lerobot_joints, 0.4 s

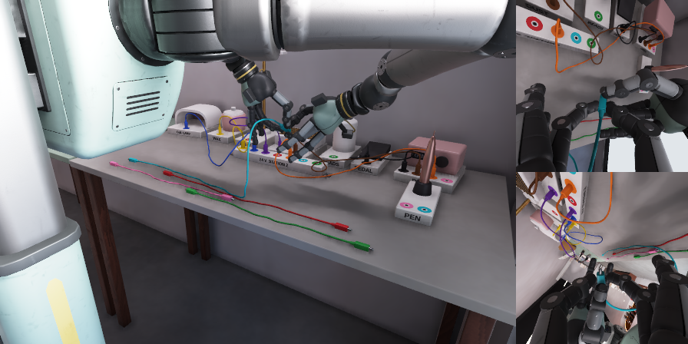R joints 94 70 -111 111 -26 39 -74, 482 -151 952, 0 88 -48, -77 -31 -56, 15, tips 0 -18 145, 23 79 145, 0 15 147, -23 79 145. L joints 97 15 -94 115 -60 -19 -78, 472 -131 961, 32 -47 -83, 1 -87 50, 4, tips 0 12 143, 23 -86 141, 0 -10 146, -23 -86 142. Torso joints 690. Base. Camera -255 -529 1180, 77 50 -39, 54 -84 -1
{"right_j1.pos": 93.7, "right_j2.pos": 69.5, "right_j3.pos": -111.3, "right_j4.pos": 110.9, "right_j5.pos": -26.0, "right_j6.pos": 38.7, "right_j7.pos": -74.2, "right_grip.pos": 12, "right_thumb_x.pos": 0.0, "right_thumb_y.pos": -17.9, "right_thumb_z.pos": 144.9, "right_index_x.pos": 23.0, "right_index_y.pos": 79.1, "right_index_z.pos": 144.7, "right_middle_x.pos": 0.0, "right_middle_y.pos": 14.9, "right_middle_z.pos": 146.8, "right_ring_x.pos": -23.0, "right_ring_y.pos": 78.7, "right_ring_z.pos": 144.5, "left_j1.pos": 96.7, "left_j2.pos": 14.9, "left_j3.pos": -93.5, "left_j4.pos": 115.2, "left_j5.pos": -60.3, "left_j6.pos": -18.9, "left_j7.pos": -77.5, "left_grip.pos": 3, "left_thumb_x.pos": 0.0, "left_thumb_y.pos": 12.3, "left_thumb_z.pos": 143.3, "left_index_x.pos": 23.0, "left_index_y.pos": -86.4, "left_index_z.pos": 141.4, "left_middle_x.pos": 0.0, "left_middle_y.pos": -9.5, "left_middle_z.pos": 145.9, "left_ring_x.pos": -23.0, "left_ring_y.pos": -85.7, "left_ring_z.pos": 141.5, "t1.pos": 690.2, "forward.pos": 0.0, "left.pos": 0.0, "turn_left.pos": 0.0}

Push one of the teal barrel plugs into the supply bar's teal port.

{"right_j1.pos": 93.7, "right_j2.pos": 69.5, "right_j3.pos": -111.3, "right_j4.pos": 110.9, "right_j5.pos": -26.0, "right_j6.pos": 38.7, "right_j7.pos": -74.2, "right_grip.pos": 32, "right_thumb_x.pos": 0.0, "right_thumb_y.pos": -29.9, "right_thumb_z.pos": 144.9, "right_index_x.pos": 23.0, "right_index_y.pos": 101.8, "right_index_z.pos": 130.0, "right_middle_x.pos": 0.0, "right_middle_y.pos": 28.2, "right_middle_z.pos": 146.8, "right_ring_x.pos": -23.0, "right_ring_y.pos": 98.5, "right_ring_z.pos": 132.1, "left_j1.pos": 96.7, "left_j2.pos": 14.9, "left_j3.pos": -93.5, "left_j4.pos": 115.2, "left_j5.pos": -60.3, "left_j6.pos": -18.9, "left_j7.pos": -77.5, "left_grip.pos": 0, "left_thumb_x.pos": 0.0, "left_thumb_y.pos": -25.1, "left_thumb_z.pos": 116.5, "left_index_x.pos": 23.0, "left_index_y.pos": -84.3, "left_index_z.pos": 142.9, "left_middle_x.pos": 0.0, "left_middle_y.pos": 41.8, "left_middle_z.pos": 95.9, "left_ring_x.pos": -23.0, "left_ring_y.pos": -79.6, "left_ring_z.pos": 144.2, "t1.pos": 690.3, "forward.pos": 0.1, "left.pos": -0.1, "turn_left.pos": 0.0}
